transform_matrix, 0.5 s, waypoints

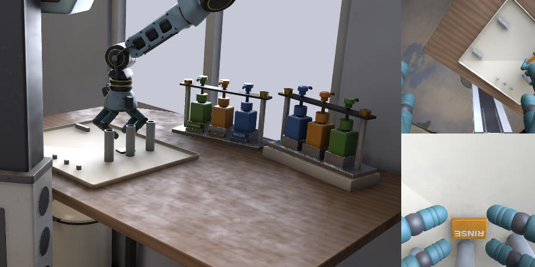R 354 -148 34, 0 0 -100, 68 -74 0, 31, tips 19 -24 110, 19 23 109, -19 24 110, -19 -24 110. L 472 145 452, 0 0 -100, 0 -100 0, 112, tips 19 66 131, 19 -66 131, -19 -66 131, -19 66 131. Base. Camera -1075 -464 478, 96 7 -28, 9 -99 6
right matrix: 0.735 0.678 -0.004 0.354 0.678 -0.735 -0.002 -0.148 -0.005 -0.001 -1.000 0.034; gripper: 0.031; thumb: 0.019 -0.024 0.110; index: 0.019 0.023 0.109; middle: -0.019 0.024 0.110; ring: -0.019 -0.024 0.110
left matrix: 1.000 0.000 -0.002 0.472 0.000 -1.000 0.000 0.145 -0.002 0.000 -1.000 0.452; gripper: 0.112; thumb: 0.019 0.066 0.131; index: 0.019 -0.066 0.131; middle: -0.019 -0.066 0.131; ring: -0.019 0.066 0.131
base: 0.000 0.000 0.000

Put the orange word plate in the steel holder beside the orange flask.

right matrix: 0.735 0.678 -0.004 0.348 0.678 -0.735 -0.002 -0.154 -0.005 -0.001 -1.000 0.010; gripper: 0.035; thumb: 0.019 -0.026 0.110; index: 0.019 0.026 0.110; middle: -0.019 0.026 0.111; ring: -0.019 -0.026 0.110
left matrix: 1.000 0.001 -0.003 0.472 0.001 -1.000 0.000 0.145 -0.003 0.000 -1.000 0.452
